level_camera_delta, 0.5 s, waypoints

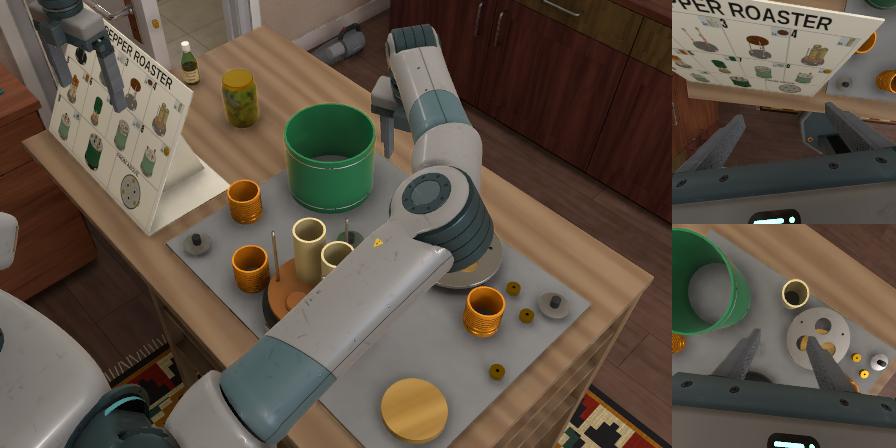R 130 839 906, 7 98 17, 91 0 -41, 73. L -452 758 998, 0 100 0, 84 0 -54, 128. Base. Camera 1056, -1 75 66, 100 1 0

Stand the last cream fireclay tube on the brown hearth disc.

R549562574507516495500 L500500500 B500500500
